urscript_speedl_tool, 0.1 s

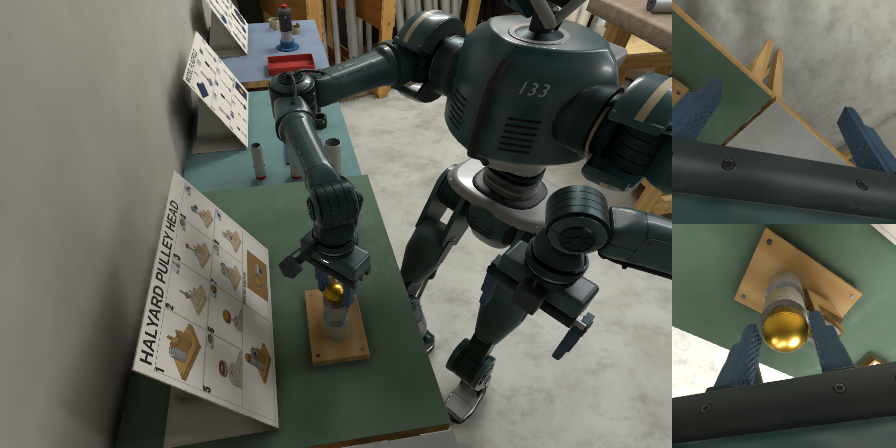R -11 598 450, 0 100 1, -79 -1 61, 47. L 264 532 341, 0 100 1, 66 1 -76, 110. Base. Camera 746, -1 69 72, 100 2 0

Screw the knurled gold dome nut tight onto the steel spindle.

speedl(in_tool([-0.005, -0.004, 0.000, -0.03, 0.00, -1.97]), a=5) # right
rq_move(147) # right
speedl(in_tool([0.000, 0.000, 0.000, 0.00, 0.00, 0.00]), a=5) # left
rq_move(0) # left
set_base([0.000, 0.000, 0.00])
